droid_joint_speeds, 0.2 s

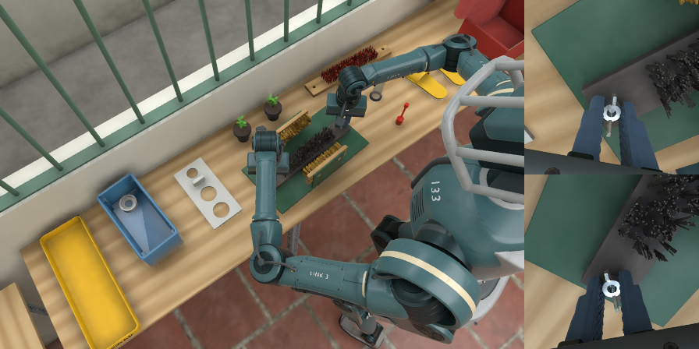R joints 59 44 -72 104 -112 91 -65, 437 -191 46, 0 0 -100, 85 52 0, 16. L joints 61 21 -68 81 -118 95 0, 503 91 46, -1 -1 -100, -81 -59 1, 16. Torso joints 417. Base. Camera 164 495 1166, 29 -32 -90, -79 -61 -4

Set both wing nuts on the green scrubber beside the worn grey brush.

[0.06, 0.04, 0.04, 0.10, 0.07, 0.09, 0.09, 1.00, 0.06, 0.06, 0.02, 0.17, 0.04, 0.09, 0.00, 1.00, 0.000, 0.000, 0.000, 0.00]
